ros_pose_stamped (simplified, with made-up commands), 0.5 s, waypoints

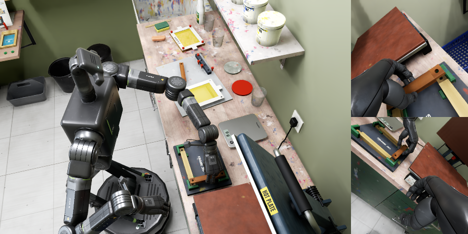R 299 -362 142, 0 0 -100, 91 42 0, 39, tips 15 20 124, 21 74 125, 4 74 125, -12 74 122, -27 76 109. L 510 -155 65, -7 -4 -100, -34 94 -1, 20, tips 15 -30 124, 24 -65 125, 6 -65 125, -10 -43 56, -22 -41 51. Base. Camera 492 -830 1383, -10 61 -79, 99 10 -5
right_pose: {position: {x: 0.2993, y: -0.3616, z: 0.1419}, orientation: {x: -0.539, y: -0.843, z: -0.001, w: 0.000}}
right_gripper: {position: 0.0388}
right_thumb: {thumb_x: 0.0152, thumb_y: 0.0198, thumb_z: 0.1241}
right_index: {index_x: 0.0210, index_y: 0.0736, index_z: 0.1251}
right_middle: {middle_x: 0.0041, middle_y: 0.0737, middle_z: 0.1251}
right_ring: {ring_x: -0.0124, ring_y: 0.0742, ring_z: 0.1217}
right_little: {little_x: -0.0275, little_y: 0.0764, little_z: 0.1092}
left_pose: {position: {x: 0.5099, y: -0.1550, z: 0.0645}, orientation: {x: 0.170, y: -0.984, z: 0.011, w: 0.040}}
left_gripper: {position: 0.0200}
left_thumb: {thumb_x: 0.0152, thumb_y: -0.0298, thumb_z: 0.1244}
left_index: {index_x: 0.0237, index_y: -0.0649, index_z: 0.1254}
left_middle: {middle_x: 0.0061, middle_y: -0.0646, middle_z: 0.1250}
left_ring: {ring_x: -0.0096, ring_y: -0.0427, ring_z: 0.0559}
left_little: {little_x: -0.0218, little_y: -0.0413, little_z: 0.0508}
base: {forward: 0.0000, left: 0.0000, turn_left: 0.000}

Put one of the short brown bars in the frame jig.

right_pose: {position: {x: 0.2993, y: -0.3614, z: 0.1419}, orientation: {x: -0.539, y: -0.842, z: -0.001, w: 0.000}}
right_gripper: {position: 0.0390}
right_thumb: {thumb_x: 0.0154, thumb_y: 0.0197, thumb_z: 0.1242}
right_index: {index_x: 0.0209, index_y: 0.0743, index_z: 0.1254}
right_ring: {ring_x: -0.0124, ring_y: 0.0740, ring_z: 0.1217}
right_little: {little_x: -0.0274, little_y: 0.0762, little_z: 0.1092}
left_pose: {position: {x: 0.5105, y: -0.1555, z: 0.0522}, orientation: {x: 0.164, y: -0.985, z: 0.016, w: 0.045}}
left_gripper: {position: 0.0054}
left_thumb: {thumb_x: 0.0171, thumb_y: -0.0471, thumb_z: 0.1196}
left_index: {index_x: 0.0228, index_y: -0.0571, index_z: 0.1234}
left_middle: {middle_x: 0.0057, middle_y: -0.0564, middle_z: 0.1219}
left_ring: {ring_x: -0.0101, ring_y: -0.0422, ring_z: 0.0561}
left_little: {little_x: -0.0215, little_y: -0.0413, little_z: 0.0507}
